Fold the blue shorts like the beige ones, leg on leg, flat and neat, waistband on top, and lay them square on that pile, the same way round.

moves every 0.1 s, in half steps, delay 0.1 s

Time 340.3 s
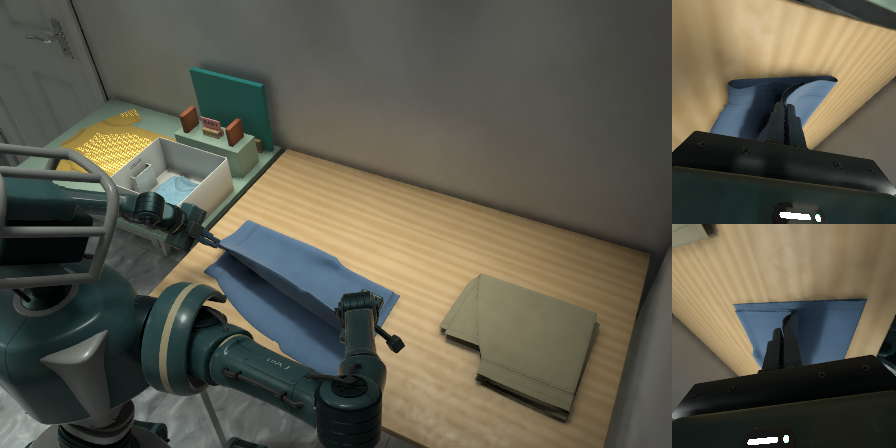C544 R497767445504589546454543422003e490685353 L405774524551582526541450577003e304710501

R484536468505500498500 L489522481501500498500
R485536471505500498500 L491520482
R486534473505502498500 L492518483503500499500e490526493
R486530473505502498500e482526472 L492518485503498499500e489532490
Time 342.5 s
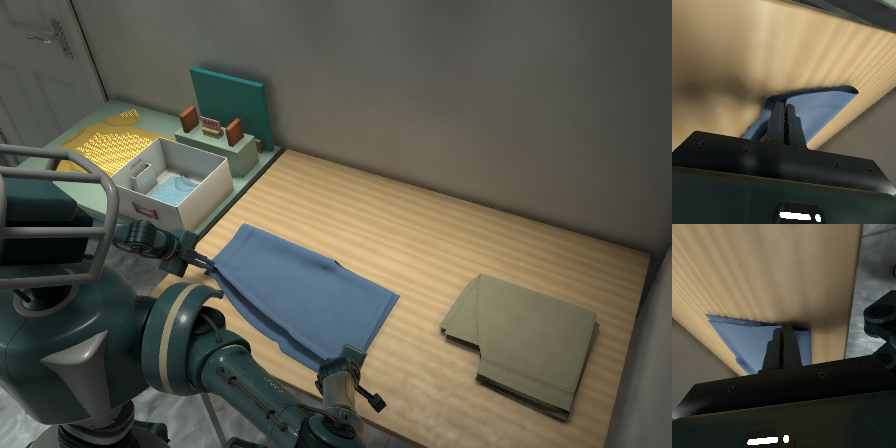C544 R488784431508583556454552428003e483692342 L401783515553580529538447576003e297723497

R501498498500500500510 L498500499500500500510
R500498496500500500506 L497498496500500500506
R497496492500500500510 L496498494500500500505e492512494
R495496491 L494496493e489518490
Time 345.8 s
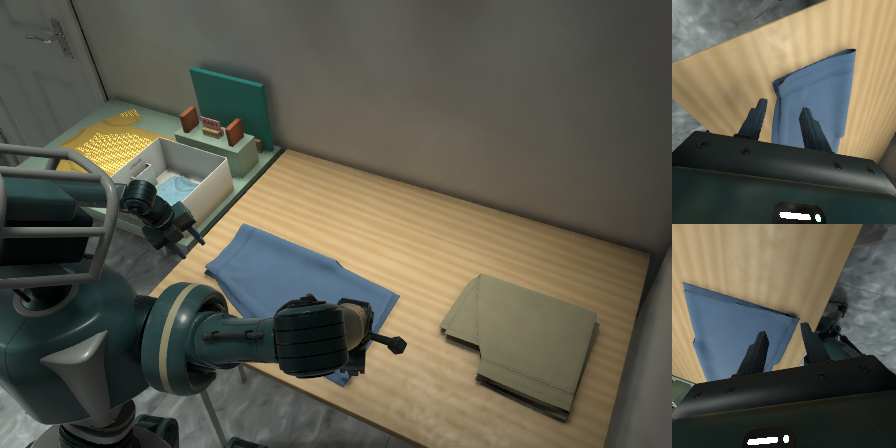C544 R491763425498597525492525403046e481655363 L395762510529594518582466545046e303706501

B505481484
B506476479
B508471476
B509468473
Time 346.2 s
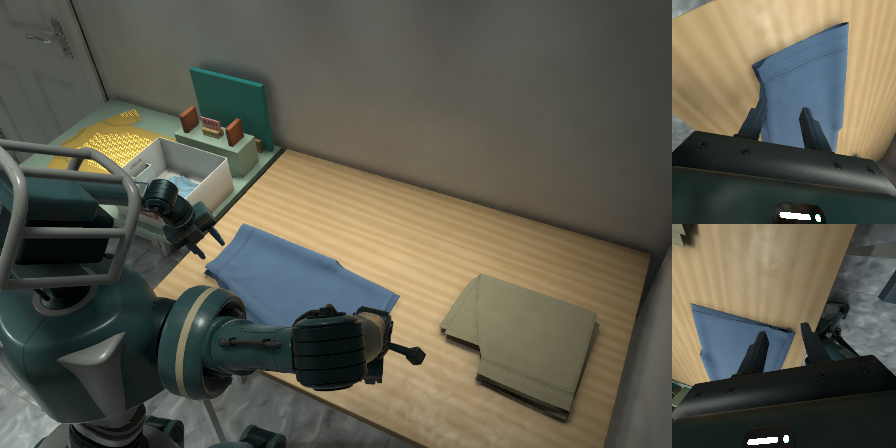C544 R502763419499597525487525404046e486655358 L410762508530594516585466541046e315706504

B509465471
B509464470
B510465470
B509467471
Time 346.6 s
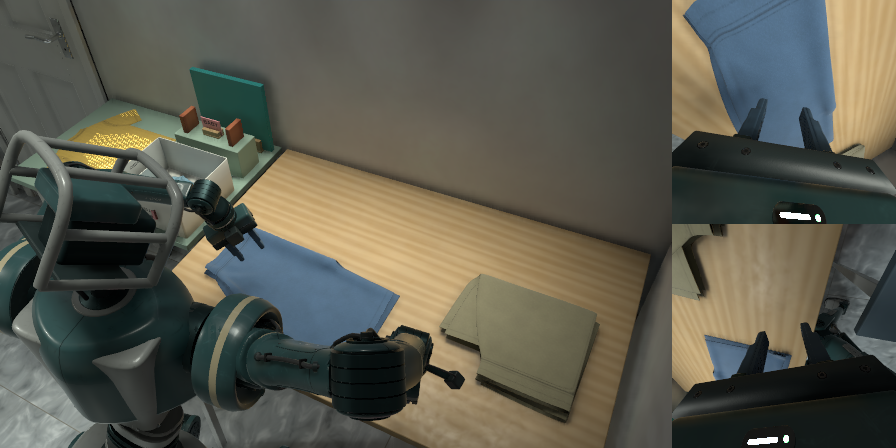C544 R519763408501597525479525405046e498655348 L435762505531594513588466533046e339706508

B508469474
B507473477
B506478481
B505484486
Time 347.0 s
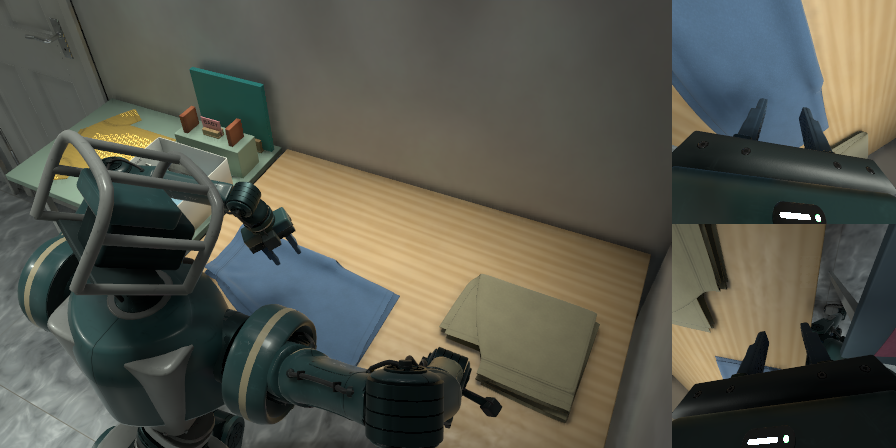C544 R532763396503597525472525407046e507655338 L456762499532594511590466527046e362706511

B503490492
hold
hold
R500498504500498500500 L498500499 B500500500
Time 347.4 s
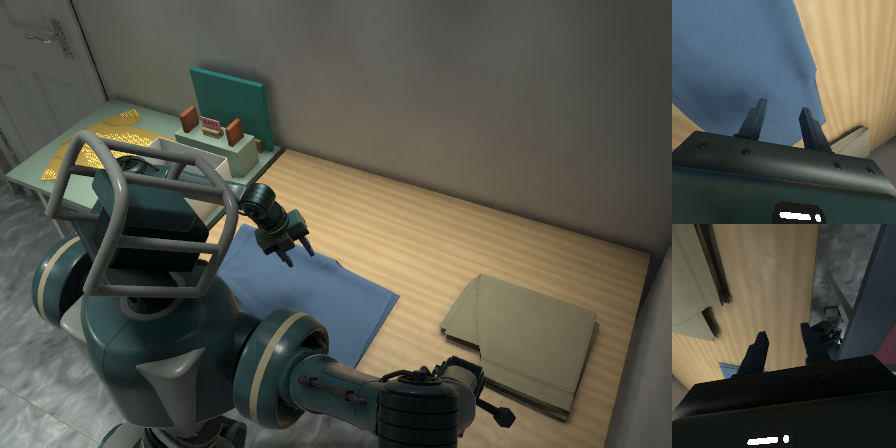C544 R536763393504597525470525408046e511655335 L462762498532594510591466525046e370706511

R507498528504492500500 L500500487501504503500
R516496552507486499500 L499500473501508507500
R518494561507482499500 L499500469501510507500
R516494565507482499500 L497502470501512507497
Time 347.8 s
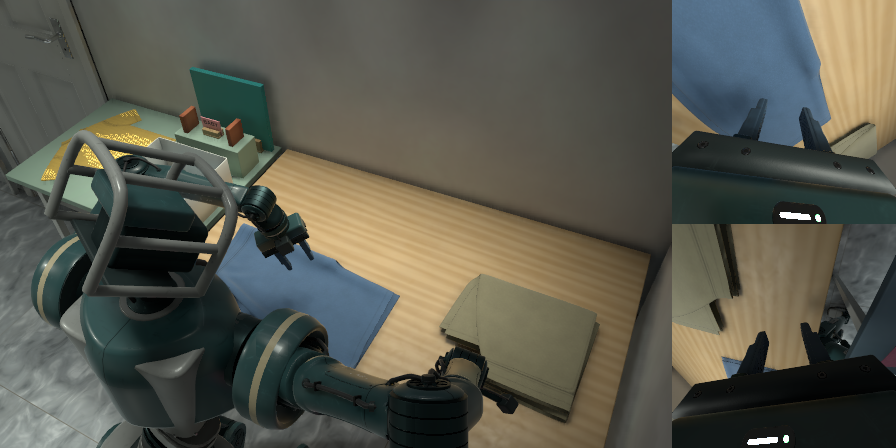C544 R537762399503596528475527407046e514658335 L462762495531595510592468522046e372706511

R516496565509482500500 L499500469501512507500
R515496562507482499500 L501500470501510507500
R511496561507482499500 L501500470501510507500
R509498560507482499497 L501502470500510509500
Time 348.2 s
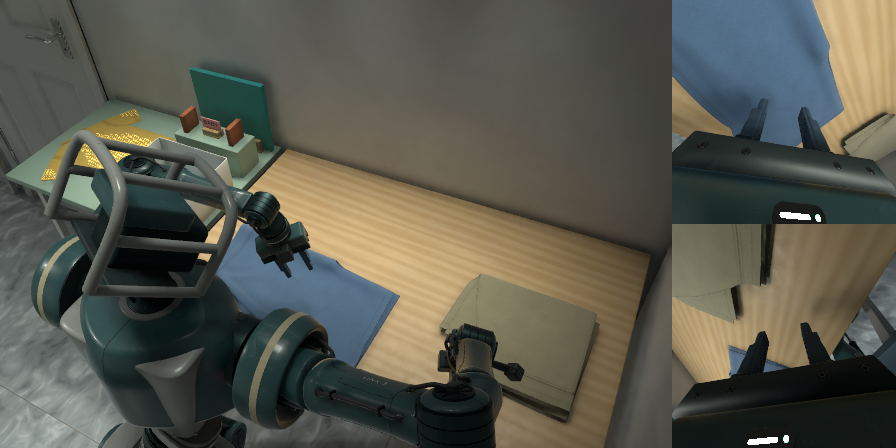C544 R541761414498594533490533406046e523666338 L462762487526596508595473513043e376705510

R508498559506482496500 L503502470500510509500
R507498556506482496500 L505500471499510506500
R504498553506484496500 L505500471499512506500
R501498549504484495500 L506500469501512507500
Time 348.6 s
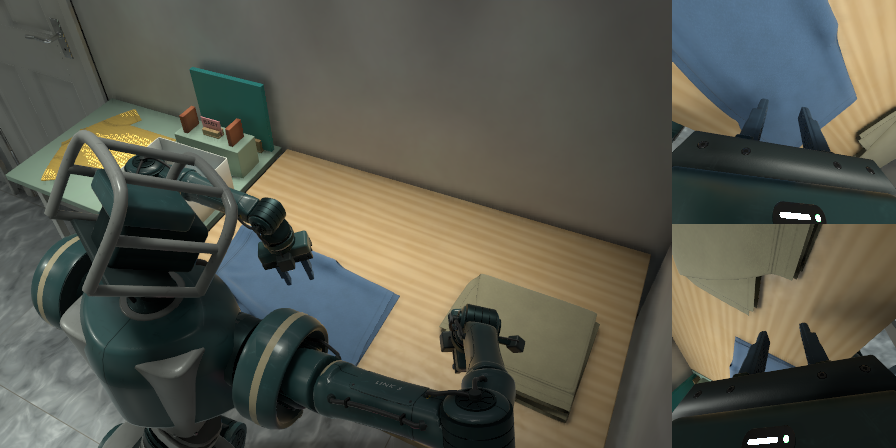C544 R543761427495593537504537407043e530675341 L462762481521598506598479506043e381704510

R500500547504482495500 L507502470502510505500
R499500544503482495500 L507502472500510504500
R496500540503484495500 L507502472499510506500
R494500537503484495500 L508502473499510506497
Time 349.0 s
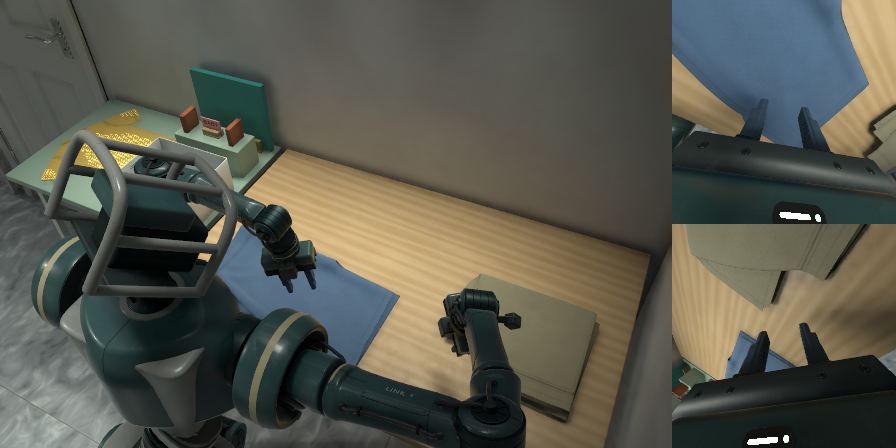C544 R543761437494592538517538409043e536686345 L464763475517598506598483498043e387704508

R490500535503484493500 L510502474501510507500
R488500534502484492500 L510502474501510507500
R486502533499484493500 L510502474499510506500
R488502534499482493500 L512502475500510504500
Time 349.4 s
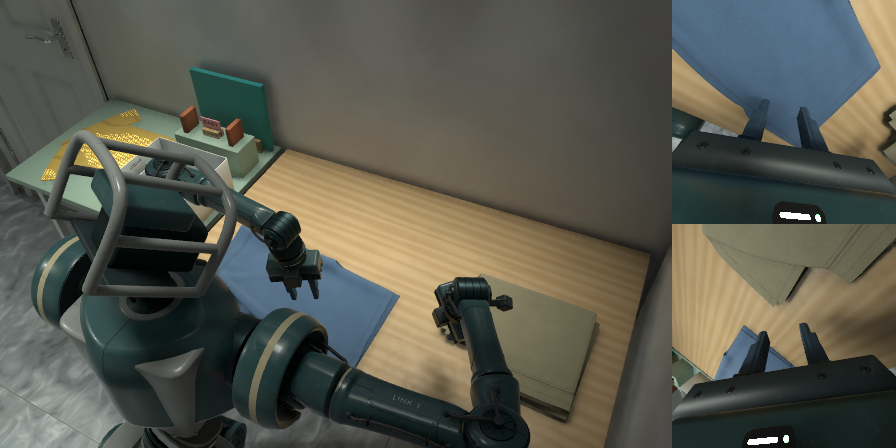C544 R541761443494592538529538412043e539700349 L466763469513599505599488491040e394704506

R486504533501482494500 L513502477500510504500
R485506533499484493500 L513502477500510504500
R482508534498484495500 L514504476499510506500
R482508534498482495500 L514506476501510507500
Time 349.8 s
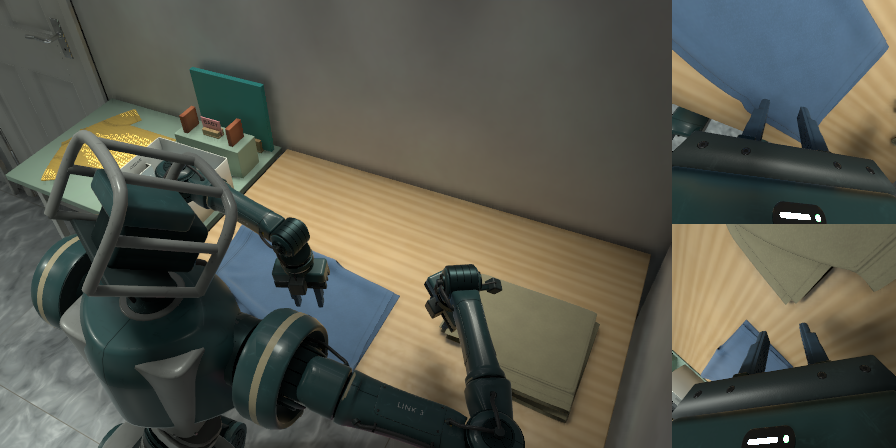C544 R538762451493593536542536417043e541716356 L468764464510599504598491484040e400704504

R482508534496482494500 L516506475502510505500
R478510532496484494500 L518506475500510504500
R476512533495484496500 L518510475500508504500
R477512531494482495500 L517510477500508504500
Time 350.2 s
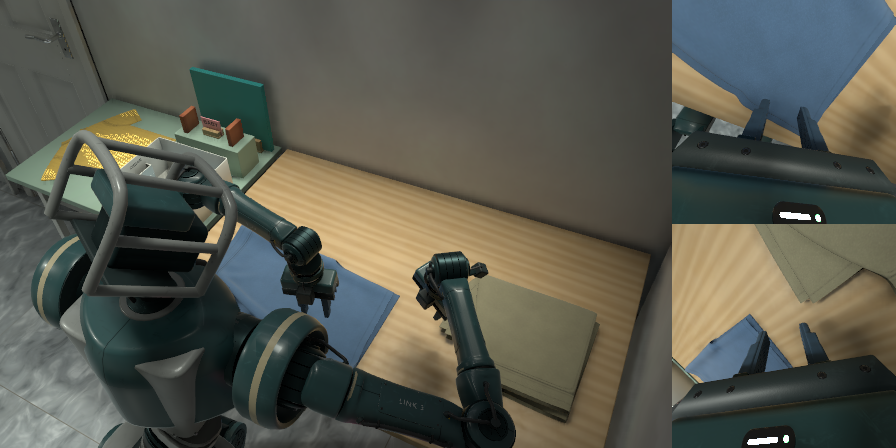C544 R533764459492594532555531423043e541726366 L472765458505600504597496476040e407704500

R477512531494482495500 L518510475500510504500
R477514531494482495500 L520512476499510506500
R473514529493482497500 L521514474499510506500
R471514528493482497500 L523514475500510504497
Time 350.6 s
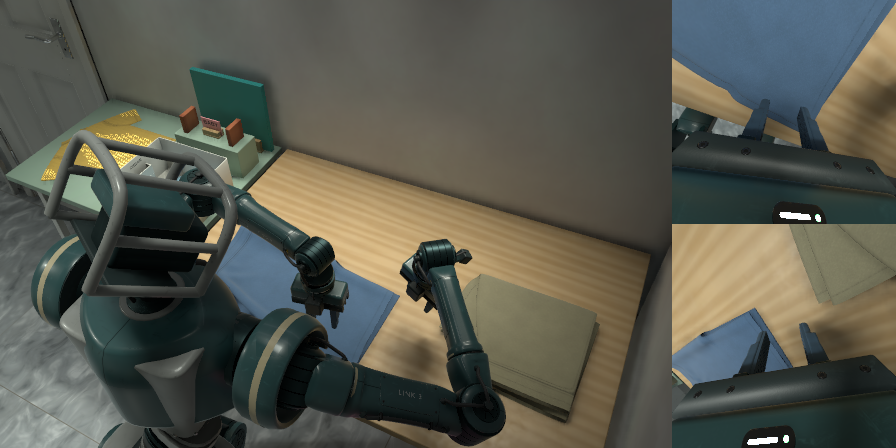C544 R528767466492596526567525430043e540732377 L476768453501600504595501469040e414705495

R470516530493482497500 L522514477500508504500
R468516529491482496500 L522516477500508504500
R468518527491482496500 L524516476500510504500
R466518526491482496500 L526516477498510504500
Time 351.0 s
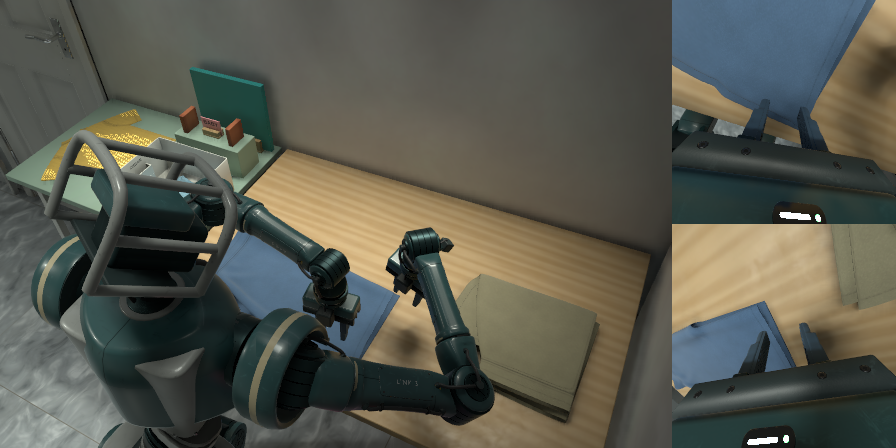C544 R521770472491598518576518438043e538736389 L481771447497600504593504462038e420707490

R466518526488482497500 L526516477498508504500
R464518525488482497500 L526518477500508504500
R463520522488482497500 L528516478501510503500
R464518521490482498500 L527516480501510503500e517556464
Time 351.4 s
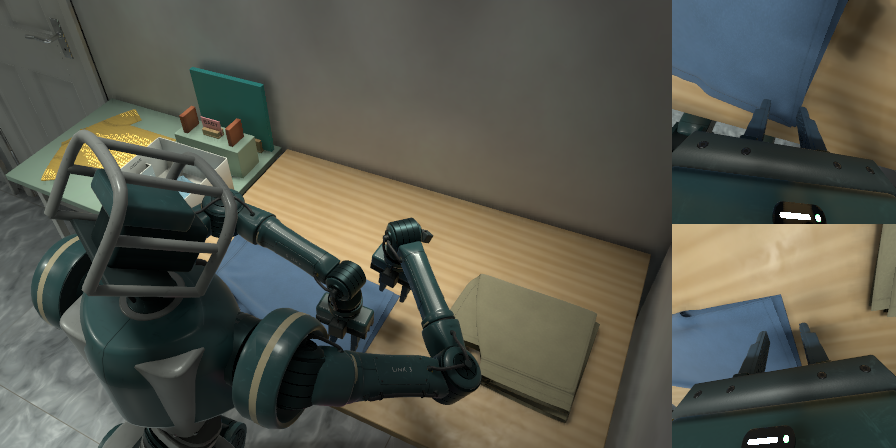C544 R514774477492599509584512448043e534738400 L487775442493600504590508456037e427710483

R478510514494488499500 L517510488e506564474
R491504505
hold
hold
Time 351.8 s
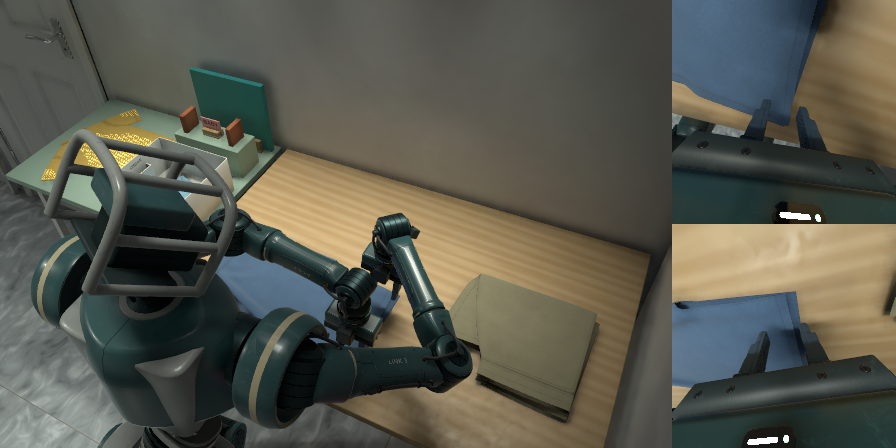C544 R510776480492600504588509453043e532739406 L490776440492600504588509453037e429718477

R500512500 L500514500e497520496
R500524500500500500503 L500524500e495540491
R499530497 L500528500e493546488
R499528497 L502528501e493540488
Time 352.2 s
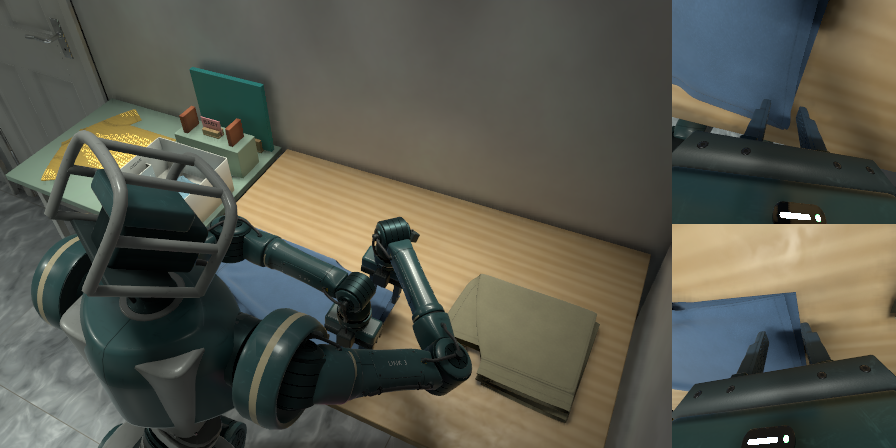C544 R510779479492600504588509453046e531740406 L490780440492600504588509453037e428722476

R501528498 L501530498e493538486
R500528500 L501528498e493534488
R498520499 L500520500
R500512500 L500512500
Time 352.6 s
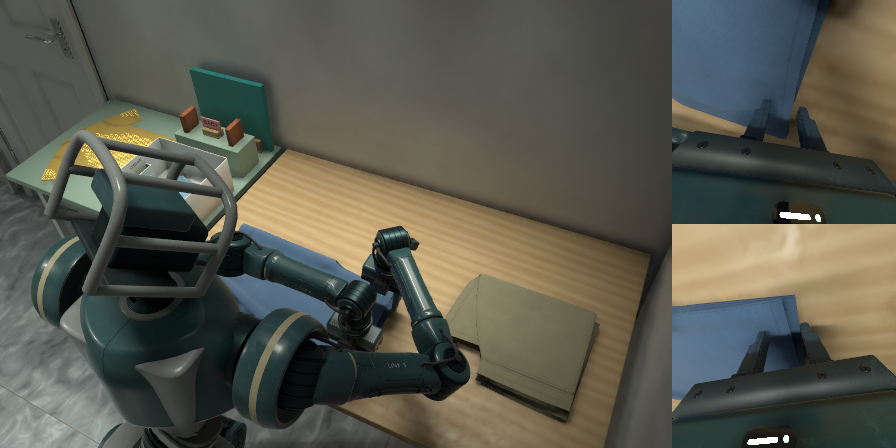C544 R510785479492600504588509453046e530742404 L490786440492600504588509453037e427730473

R500508500 L500508500
R500508500 L500506500
R500508500 L500508500
R500510500 L500508500
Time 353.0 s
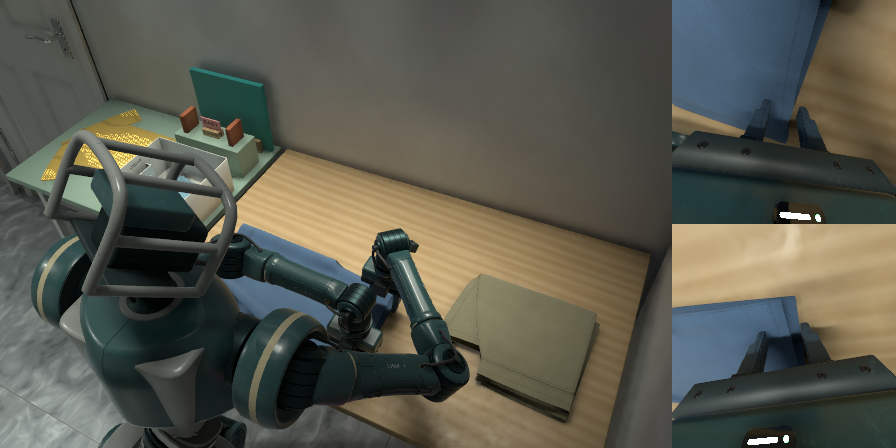C544 R510787479492600505588509453046e530743404 L490787440492600504588509453037e427732473

Le497510496
hold
hold
R497510501499500502496 L499508502499500502497e501494503
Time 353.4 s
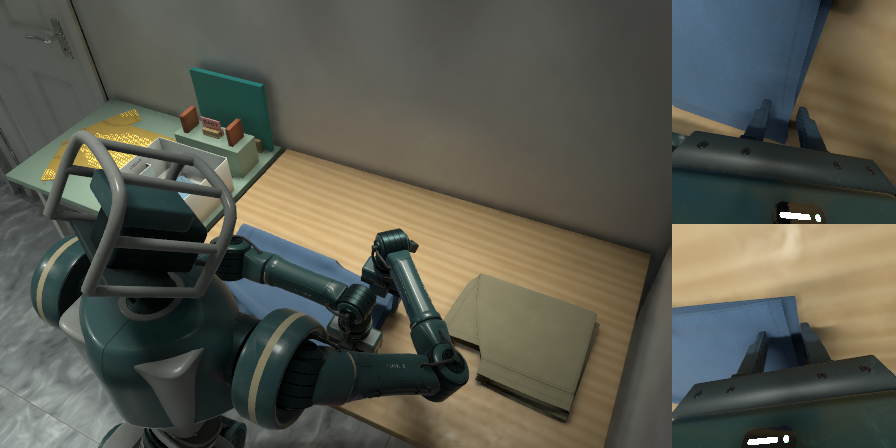C544 R510787479493600504588508453046e530743404 L490787440492600504588509453037e426733472

R496510503501500503490 L496510505501500503493e502488505
R495510502 L496510505501498503500e503492504
R495508502500500504497 L496510505499498502496
R493508501502500505500 L496510505
